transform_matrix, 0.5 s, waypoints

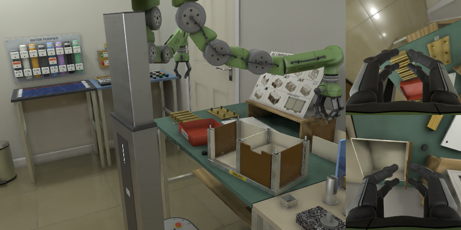R 594 -451 158, 0 0 -100, -3 100 0, 20, tips 18 -18 146, 18 18 147, -18 18 146, -18 -18 146. L 410 443 235, 0 0 -100, 84 -54 0, 18, tips 18 17 146, 18 -17 146, -18 -17 146, -18 17 147. Base. Camera -591 -1291 621, 44 84 -30, 87 -48 -6
right matrix: -0.999 -0.034 0.000 0.594 -0.034 0.999 0.001 -0.451 0.000 0.001 -1.000 0.158; gripper: 0.020; thumb: 0.018 -0.018 0.146; index: 0.018 0.018 0.147; middle: -0.018 0.018 0.146; ring: -0.018 -0.018 0.146
left matrix: 0.536 0.844 -0.001 0.410 0.844 -0.536 0.005 0.443 0.003 -0.004 -1.000 0.235; gripper: 0.018; thumb: 0.018 0.017 0.146; index: 0.018 -0.017 0.146; middle: -0.018 -0.017 0.146; ring: -0.018 0.017 0.147
base: 0.000 0.000 0.000

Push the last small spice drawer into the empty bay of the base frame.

right matrix: -0.998 0.057 0.001 0.604 0.057 0.998 0.002 -0.444 0.000 0.002 -1.000 0.147; thumb: 0.018 -0.017 0.146; index: 0.018 0.019 0.147
left matrix: 0.535 0.845 -0.001 0.408 0.845 -0.535 0.004 0.444 0.003 -0.003 -1.000 0.235; index: 0.018 -0.017 0.147; ring: -0.018 0.016 0.146
